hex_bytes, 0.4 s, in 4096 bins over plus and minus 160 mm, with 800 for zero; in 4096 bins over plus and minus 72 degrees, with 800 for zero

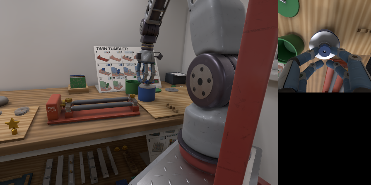R 31 179 822, -6 100 -4, 45 -1 -89, 23, tips 18 -19 147, 18 20 147, -18 11 144, -18 -11 144. Base. Camera 290, 1 28 96, 100 -3 0

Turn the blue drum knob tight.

80480F7F87FB7FF7BACE98007AC81980D8798298007CD7F48008347F4800800800
